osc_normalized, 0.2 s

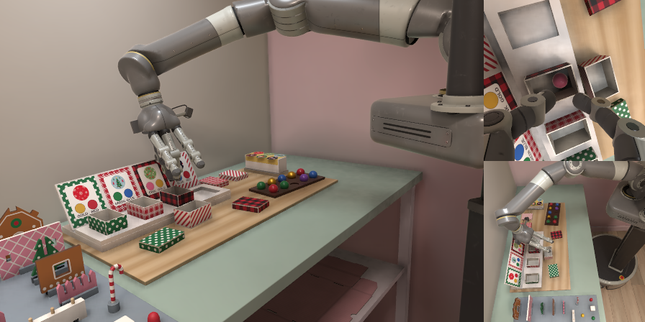R 471 520 117, -18 -18 -97, -96 -19 22, 20, tips 0 -23 176, 30 124 158, 0 21 178, -30 125 157. Base. Camera -497 637 371, 93 -29 -24, -31 -95 -5

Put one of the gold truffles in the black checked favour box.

[0.002, -0.006, 0.000, 0.000, 0.000, -0.007, 0.73, 0.000, 0.000, 0.000, 0.000, 0.005, -0.007, 0.000, 0.011, 0.001, 0.000, 0.000, 0.000, 0.000, 0.000, 0.000]
